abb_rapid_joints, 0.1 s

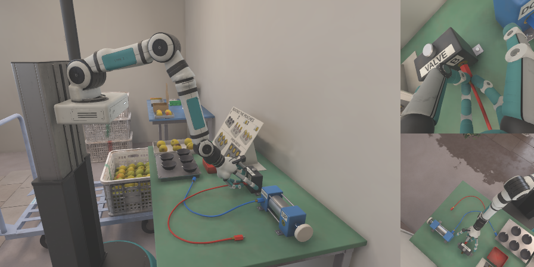R joints 15 67 97 145 32 13, 707 -97 872, 70 12 -70, -69 -11 -71, 7, tips 0 -5 137, 90 -29 145, 10 11 143, -11 11 143, -89 -29 145. Torso joints 861. Base. Camera 473 -1021 1401, 5 95 -31, 100 -5 0
MoveAbsJ [15.2,67.4,96.9,144.9,31.8,13.1], vmax, fine, tool0;
g_MoveTo 7.4;
Set_thumb [0.0,-5.0,137.0];
Set_index [89.5,-28.6,145.2];
Set_middle [10.2,11.0,142.8];
Set_ring [-10.6,10.6,143.1];
Set_little [-89.3,-29.0,144.7];
Set_torso [861.3];
Set_base [0.0,0.0,0.0];

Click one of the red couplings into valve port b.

MoveAbsJ [15.9,68.9,97.6,147.9,39.6,9.3], vmax, fine, tool0;
g_MoveTo 0.0;
Set_thumb [0.0,-4.0,137.0];
Set_index [89.2,-28.4,145.4];
Set_middle [2.2,3.0,137.8];
Set_ring [-1.6,2.6,137.1];
Set_little [-89.7,-29.1,144.6];
Set_base [0.2,0.1,0.0];
